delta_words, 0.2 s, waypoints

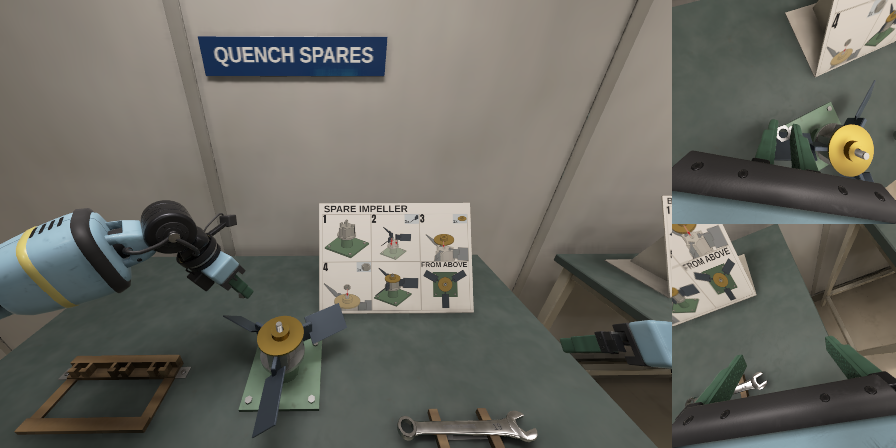R 421 336 241, 7 82 57, 99 0 -12, 110. L -203 369 408, 32 90 29, 79 -8 -61, 18. Base. Head 7 27. Camera 520, 0 45 89, 100 0 0

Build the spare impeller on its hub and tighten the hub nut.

R tipaway 0 L right 29 up 26 near 27 tipaway 1 ccw 11 tipleft 3 close 18 B500500500
